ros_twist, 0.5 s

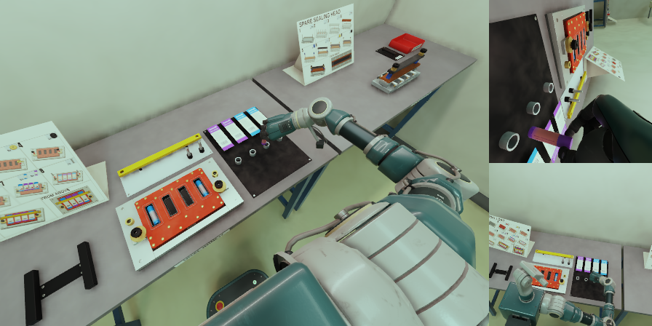R 516 -361 989, 73 6 -68, -9 100 0, 5, tips 15 31 124, 16 59 125, 7 44 63, -10 41 56, -22 42 51. Base. Head -30 56. Camera 113 -42 1540, 48 -27 -83, -50 -87 0

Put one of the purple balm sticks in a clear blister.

twist: {linear: {x: -0.017, y: 0.229, z: 0.031}, angular: {x: -0.06, y: 0.60, z: 0.01}}
gripper: {position: 0.000}
thumb: {thumb_x: 0.000, thumb_y: 0.000, thumb_z: 0.000}
index: {index_x: 0.000, index_y: 0.000, index_z: 0.000}
middle: {middle_x: 0.000, middle_y: 0.000, middle_z: 0.000}
ring: {ring_x: 0.000, ring_y: 0.002, ring_z: -0.002}
little: {little_x: 0.000, little_y: 0.000, little_z: 0.000}
cmd_vel: {linear: {x: 0.000, y: 0.000}, angular: {z: 0.000}}
head: {pan: 0.00, tilt: 0.00}
